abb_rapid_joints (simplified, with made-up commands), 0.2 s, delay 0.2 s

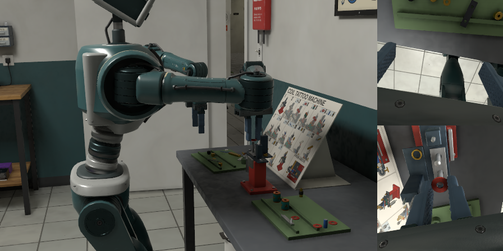R joints 87 22 -85 98 -92 94 -20, 434 -38 1012, 0 0 -100, -99 -12 0, 20. L joints 103 70 -109 136 -91 82 -115, 314 252 990, -1 0 -100, -1 -100 0, 110. Torso joints 442. Base. Camera -25 -1442 1379, 17 96 -22, 98 -18 -3
T_ROB_R: MoveAbsJ [86.6,21.6,-85.4,98.3,-92.4,93.8,-20.3], v10, fine, tool0;
T_ROB_R: g_MoveTo 20.4;
T_ROB_L: MoveAbsJ [103.2,69.8,-109.1,135.7,-91.1,82.2,-115.4], v10, fine, tool0;
T_ROB_L: g_MoveTo 110.0;
Set_torso [442.1];
Set_base [0.0,0.0,0.0];

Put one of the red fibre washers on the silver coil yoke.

T_ROB_R: MoveAbsJ [86.2,21.5,-85.7,98.3,-92.8,93.4,-20.1], v20, fine, tool0;
T_ROB_R: g_MoveTo 17.7;
